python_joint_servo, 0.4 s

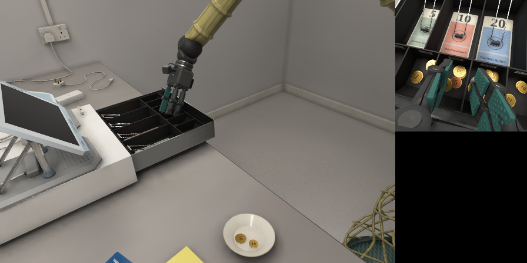R joints 132 3 -2 89 55 -40 92, 898 -151 84, 28 52 -81, 69 -69 -20, 40. Torso joints 529. Camera 598 673 527, 21 -82 -53, -98 -20 -8
arm.servo_j([2.308, 0.049, -0.041, 1.558, 0.964, -0.702, 1.606])
arm.gripper.move(0.040)
torso.move(0.529)

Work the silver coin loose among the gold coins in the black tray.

arm.servo_j([2.304, 0.206, 0.089, 1.615, 1.113, -0.574, 1.372])
